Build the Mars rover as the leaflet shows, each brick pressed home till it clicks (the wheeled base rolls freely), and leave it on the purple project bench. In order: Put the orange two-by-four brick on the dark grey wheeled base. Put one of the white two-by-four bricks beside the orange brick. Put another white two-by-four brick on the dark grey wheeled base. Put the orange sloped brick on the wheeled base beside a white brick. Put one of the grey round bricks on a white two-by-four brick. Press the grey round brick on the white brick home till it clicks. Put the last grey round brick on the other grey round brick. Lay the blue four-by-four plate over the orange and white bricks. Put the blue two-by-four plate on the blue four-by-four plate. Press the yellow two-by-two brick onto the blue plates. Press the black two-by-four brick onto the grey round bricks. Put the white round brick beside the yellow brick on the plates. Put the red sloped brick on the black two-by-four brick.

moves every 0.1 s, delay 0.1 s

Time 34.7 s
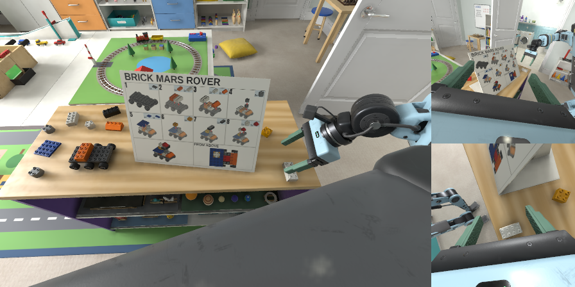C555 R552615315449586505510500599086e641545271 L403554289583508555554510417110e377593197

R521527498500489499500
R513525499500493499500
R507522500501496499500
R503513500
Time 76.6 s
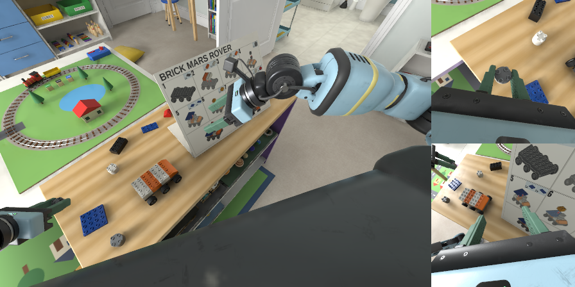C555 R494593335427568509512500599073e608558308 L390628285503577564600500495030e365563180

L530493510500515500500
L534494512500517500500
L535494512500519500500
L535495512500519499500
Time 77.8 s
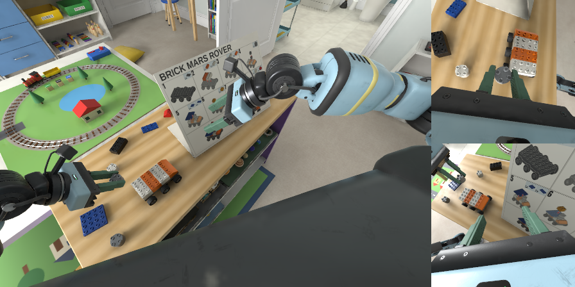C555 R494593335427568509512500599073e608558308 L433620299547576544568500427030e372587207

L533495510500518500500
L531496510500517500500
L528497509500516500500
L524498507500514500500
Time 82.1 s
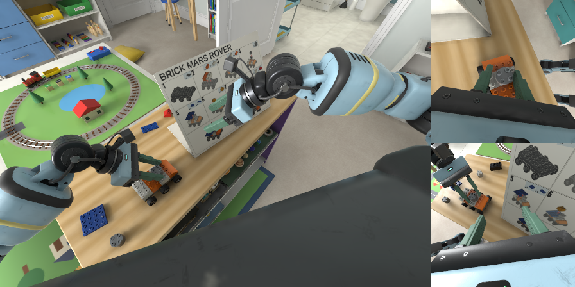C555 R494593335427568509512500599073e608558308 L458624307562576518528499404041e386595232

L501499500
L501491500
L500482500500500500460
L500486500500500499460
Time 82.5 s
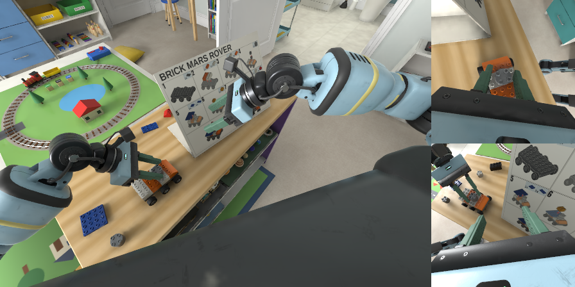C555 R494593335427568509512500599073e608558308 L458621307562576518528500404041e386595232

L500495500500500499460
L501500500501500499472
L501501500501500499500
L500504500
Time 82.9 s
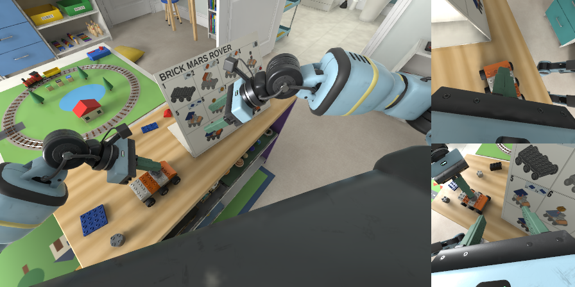C555 R494593335427568509512500599073e608558308 L458619307563576519528500404000e385594233

L500507500
L499512500
L499515500499500502500
L498519500
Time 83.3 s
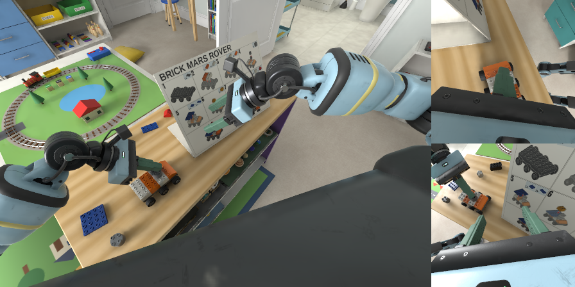C555 R494593335427568509512500599073e608558309 L458619308564574519528501404000e385594232

L498522499498500503500
L497523499
hold
hold
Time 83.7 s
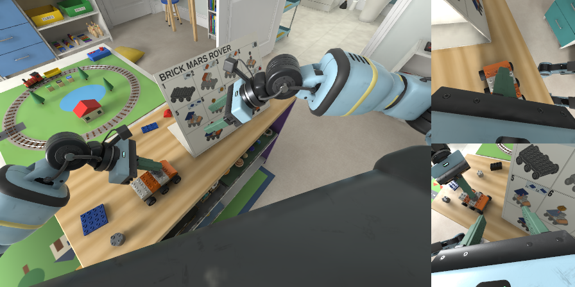C555 R494593335427568509512500599073e608558309 L458620308564574520528501404000e385595233

L498514499
L498507499498500503500
L499502500
L499498500500500501500
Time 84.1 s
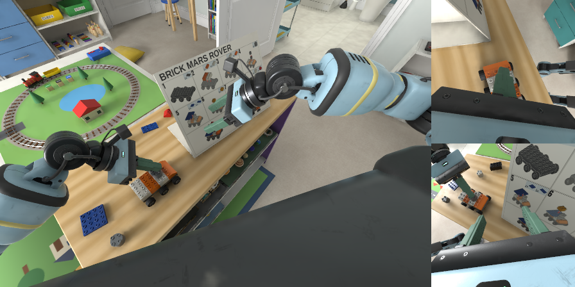C555 R494593335427568509512500599073e608558308 L458619307564575518528499404000e385594232

L500488500
L499479498501499500540
L492481484500498501540
L484489469500497501494
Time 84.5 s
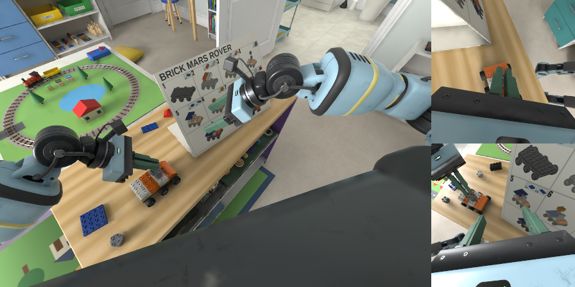C555 R494593335427568509512500599073e608558308 L457613306563575519529500404013e384592233

L479501460500495500500
L478512457499495500523
L477517456499495501500
L477518457500495501500
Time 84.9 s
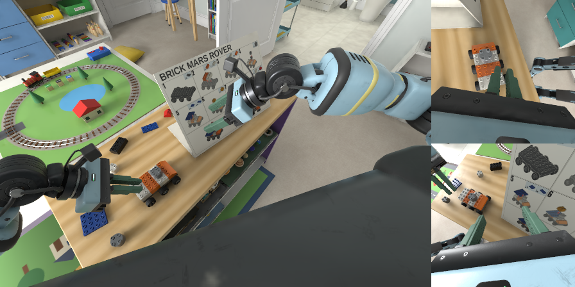C555 R494593335427568509512500599073e608558308 L448615288561576523536500407019e375588215

L478518457500495500500
L479517458500495500500
L481517463499496501500
L485516471499497501500
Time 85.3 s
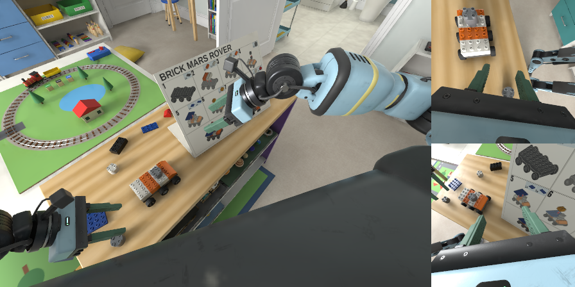C555 R494593335427568509512500599073e608558308 L439622270558576528543500410053e367575192

L490518482
L494519490500499500500
L497513495
hold
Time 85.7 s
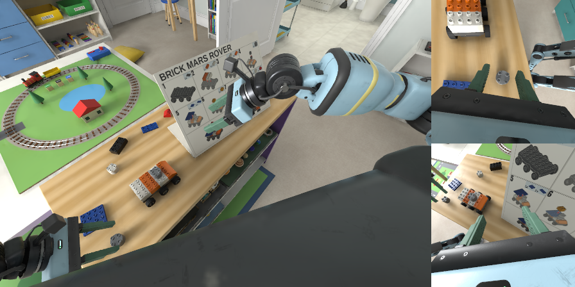C555 R494593335427568509512500599073e608558308 L435629262557576529545500411053e365566184

hold
hold
L501509500500501500500
L502516499500502500493
L502516498
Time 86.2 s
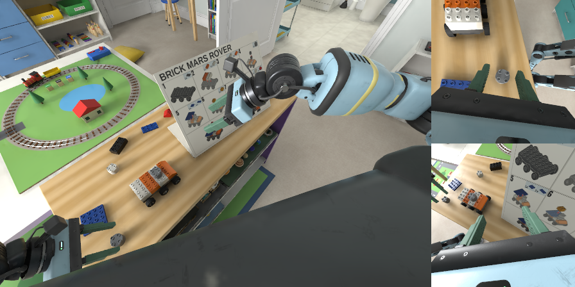C555 R494593335427568509512500599073e608558308 L435631262558576529545500411053e365567183

L501511499
L500506500
L500502500
hold
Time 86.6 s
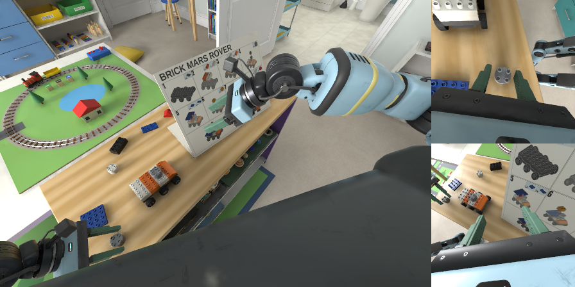C555 R494593335427568509512500599073e608558308 L436636262558576528544500410046e366570183

L500500500500500500460
L500500500500500500460
L500500500500500500460
L500500500500500500469
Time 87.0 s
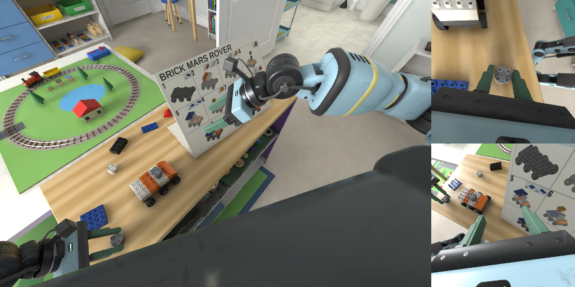C555 R494593335427568509512500599073e608558308 L436636262558576528544500410031e366570183

L500499500
L500492500
L500483500
L500480500
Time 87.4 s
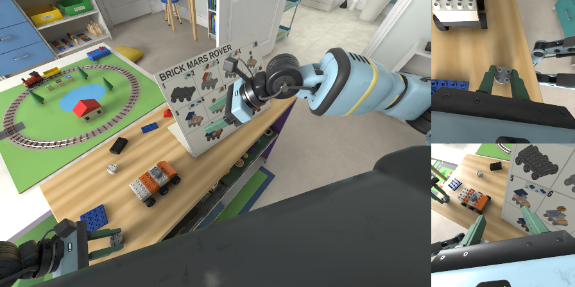C555 R494593335427568509512500599073e608558308 L436635262558576528544500410030e366569183

L500482500
L500489500
hold
hold
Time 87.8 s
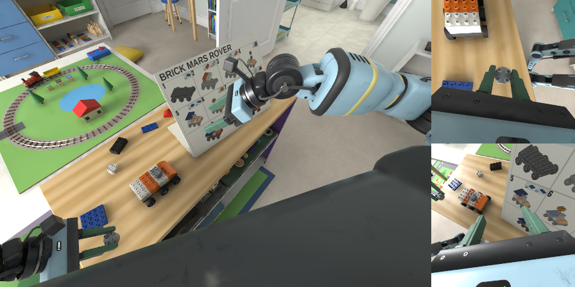C555 R494593335427568509512500599073e608558308 L436628262558577528544500410030e364565183

L500500500
L501499501
L503494506500499500500
L506488514500497500500e501510509
L512486526500494500500
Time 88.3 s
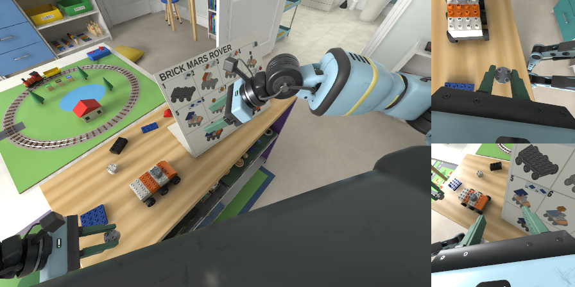C555 R494593335427568509512500599073e608558308 L437626264558576529545500411030e365566184

L518485536500492500500
L520485542500491500500
L521486544500490500500
L521486545500490500500
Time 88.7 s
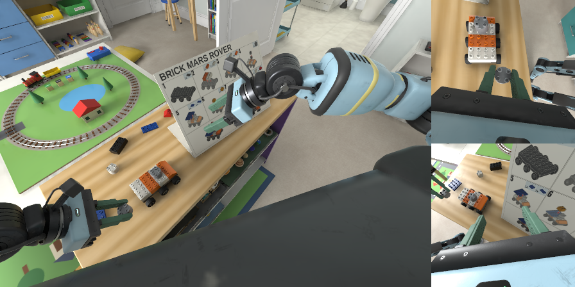C555 R494593335427568509512500599073e608558308 L444619280554577535555500417030e369581195

L521485544500491500500
L519487540500491500500
L517490535500492500500
L513493527500494500500
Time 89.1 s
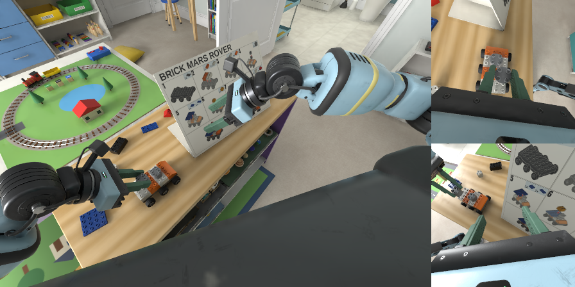C555 R494593335427568509512500599073e608558308 L453614298548577542566500425030e379594216

L509496520500496500500
L506503513501497500500
L504509508501498500500
L502508503
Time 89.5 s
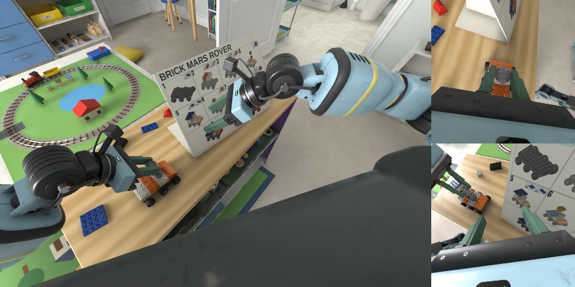C555 R494593335427568509512500599073e608558308 L457613306545577545570500429030e385597226

hold
hold
hold
L499504499
L498509499
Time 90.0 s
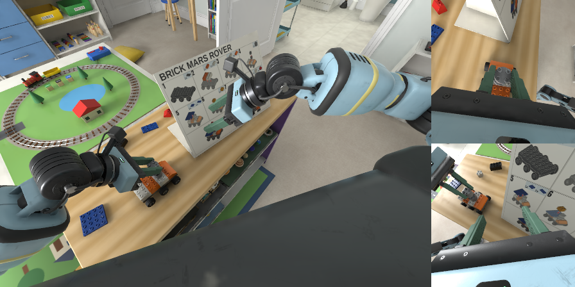C555 R494593335427568509512500599073e608558308 L457615307545577546571500429030e386598226

L498507499
hold
hold
hold
L500504500500499499500
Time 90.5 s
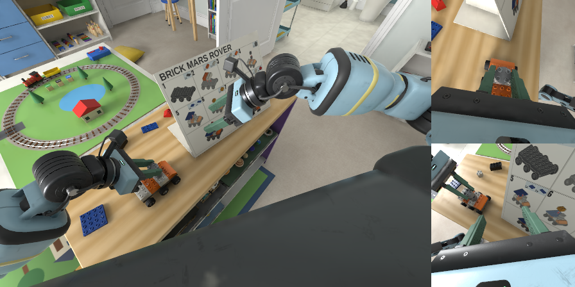C555 R494593335427568509512500599073e608558308 L456617306545577546571500429030e386599224

L500508500
L500509500
L499511499499500501500
L499513500498500502500
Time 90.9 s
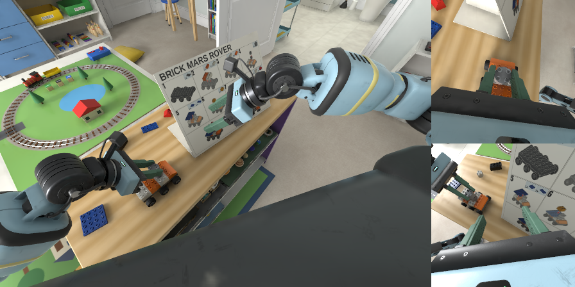C555 R494593335427568509512500599073e608558308 L456619307546576547571500430030e386599223

L499515499
L499516499
hold
hold
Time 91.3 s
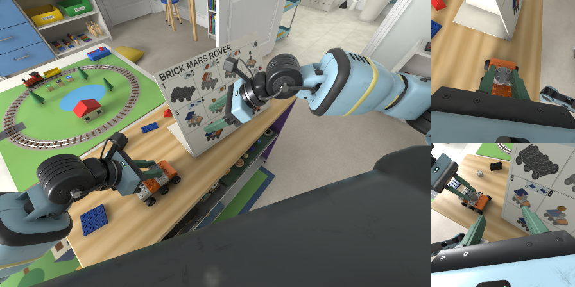C555 R494593335427568509512500599073e608558309 L456619307546575547571501430030e386600223

hold
L499511499
L500507500498500501500
L500503500
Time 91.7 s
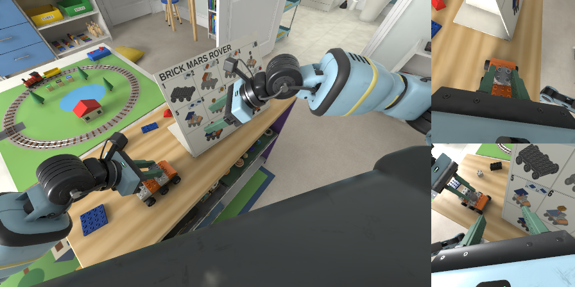C555 R494593335427568509512500599073e608558309 L456619307546575547571501430030e386600223

L500501500498500500511
L500500500
hold
hold
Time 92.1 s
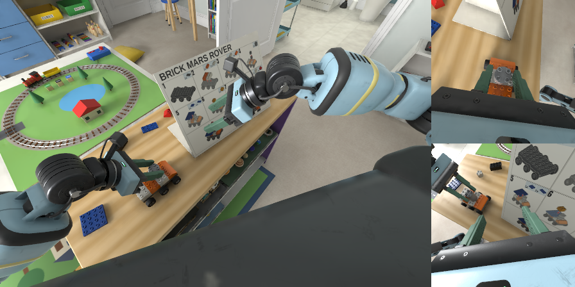C555 R494593335427568509512500599073e608558308 L456619306546576546571499430041e386599223

L500499500
L500491500
L498482499500500500540
L489481492500502500540
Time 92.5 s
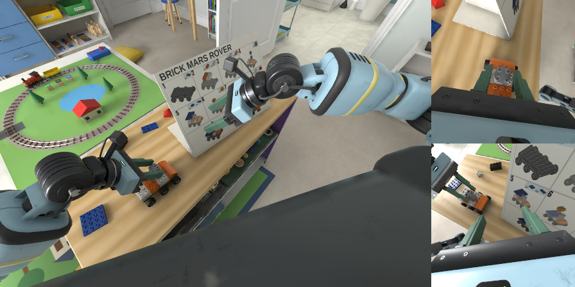C555 R494593335427568509512500599073e608558308 L456617306546576546571499430041e386599224

L477486484500503500500
L468498478500504500485
L464510475500505500515
L463516474500505500500
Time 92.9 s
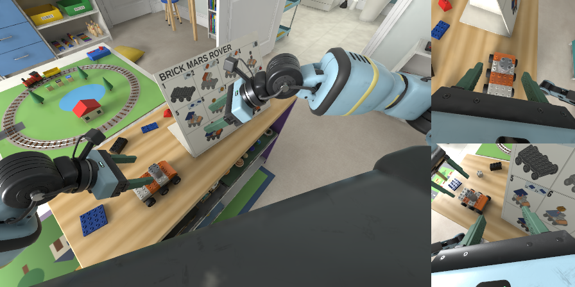C555 R494593335427568509512500599073e608558308 L448612300547576544568499427081e378593217

L463517474500505500500
L463518475500505500500e481468460
L463518475500505501500
L463518475500505501500
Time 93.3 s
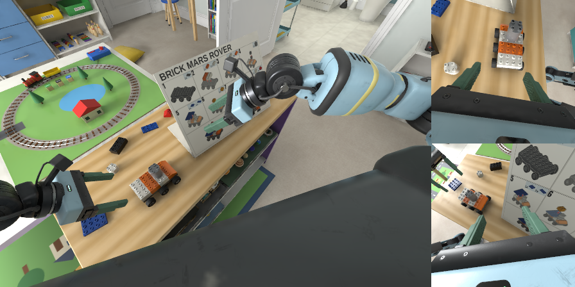C555 R494593335427568509512500599073e608558308 L432619289551576540563499422086e369582198

L465517476500505500500
L470516480500504500500
L477516484500503500500
L486517490500502500500
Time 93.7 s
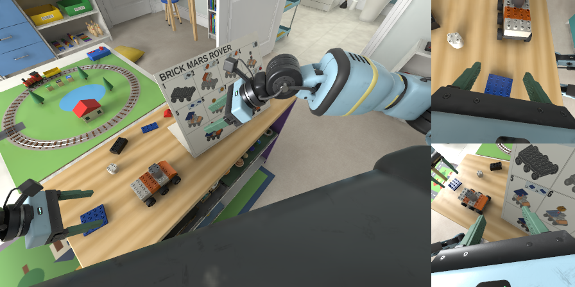C555 R494593335427568509512500599073e608558308 L417627279553576537557500418086e365569187

L492517495
L497512498
hold
hold
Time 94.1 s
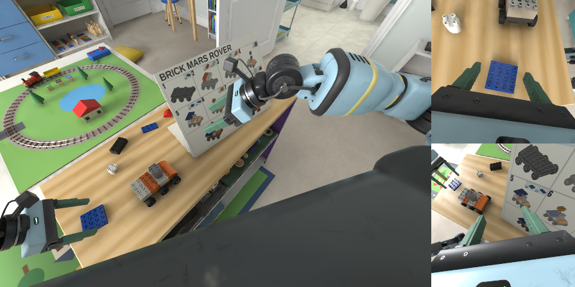C555 R494593335427568509512500599073e608558308 L412633276554576536556500417086e365568185

hold
L501505499500501501493
L502510498500502501500
L501510499500502500500
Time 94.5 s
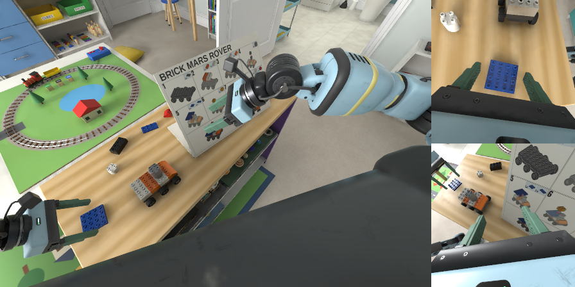C555 R494593335427568509512500599073e608558308 L413635276554577535555500416086e365568185

L501508499
hold
L500501500
hold
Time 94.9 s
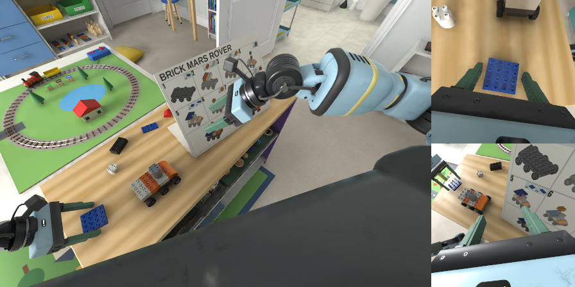C555 R494593335427568509512500599073e608558308 L413637275554577535554500416079e366571185

L500500500500500500460
L500500500500500500460
L500500500500500500460
L500500500500500500490
